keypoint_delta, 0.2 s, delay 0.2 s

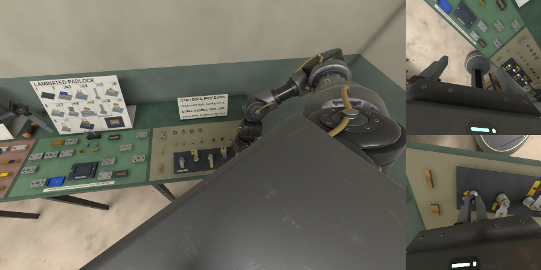R 189 691 336, 0 100 0, -89 0 -45, 12. L -477 338 203, 0 100 0, 81 0 58, 110. Head -36 58. Camera 744, 0 85 53, 100 0 0

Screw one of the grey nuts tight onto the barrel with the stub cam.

R500500500513500507487500494 L500500500499500500500500500 E500500
